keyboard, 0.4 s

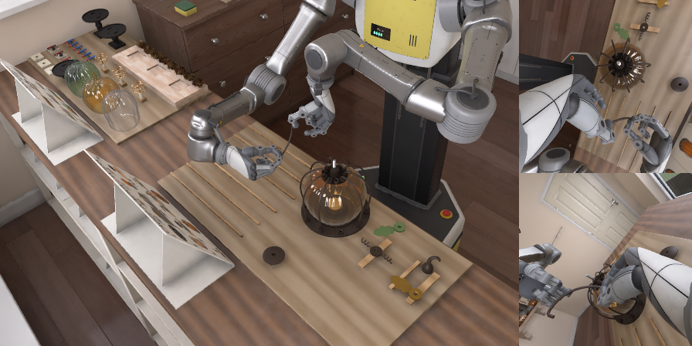R -37 927 1037, 97 5 24, 23 12 -97, 0, tips 18 43 123, 19 57 124, 7 48 68, -11 47 60. L 20 865 1063, -71 70 2, -70 -71 -9, 14, tips 16 -29 122, 18 -72 124, 7 -47 80, -11 -44 72. Base. Camera 1903, -7 69 72, 99 10 0

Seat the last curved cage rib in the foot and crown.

R> a1 f1 k3 e4 j2 L> a18 f12 w1 i2 q4 l2 x6 index 0 1 0 ring 0 1 0
